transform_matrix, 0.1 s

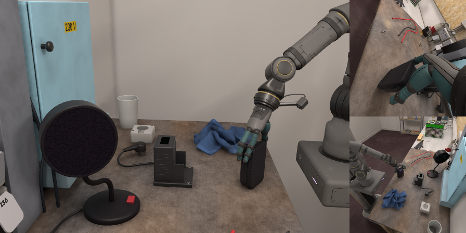R 367 192 94, 5 -8 -100, 58 81 -3, 81, tips 13 -16 100, 17 92 103, 3 96 102. Camera 506 999 447, 7 -95 -31, -100 -8 1
matrix: -0.810 0.584 0.052 0.367 0.579 0.811 -0.076 0.192 -0.086 -0.031 -0.996 0.094; gripper: 0.081; thumb: 0.013 -0.016 0.100; index: 0.017 0.092 0.103; middle: 0.003 0.096 0.102

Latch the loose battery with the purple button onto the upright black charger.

matrix: -0.803 0.582 0.129 0.367 0.569 0.813 -0.122 0.193 -0.176 -0.024 -0.984 0.095; thumb: 0.013 -0.007 0.104; index: 0.017 0.079 0.105; middle: 0.003 0.085 0.105
